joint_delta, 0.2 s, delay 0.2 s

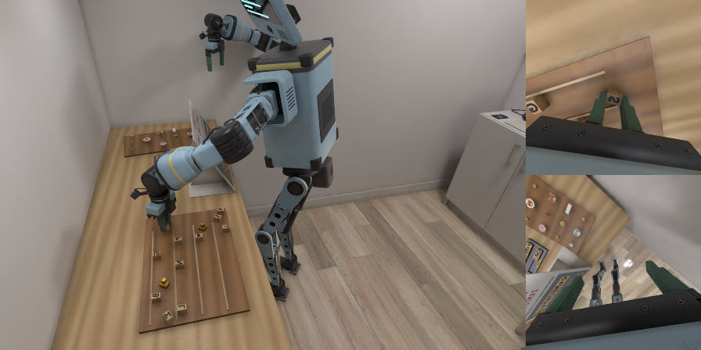R joints 108 34 -72 90 -84 112 -121, 480 -185 357, 0 0 -100, 0 -100 0, 110. L joints 88 102 -109 98 -92 58 4, 233 627 32, -1 0 -100, 11 -99 0, 24. Torso joints 502. Base. Camera -423 1307 849, 32 -77 -56, -92 -40 2

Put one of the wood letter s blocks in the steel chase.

R500500500499500500499500 L543528541545489585500494 B500500500
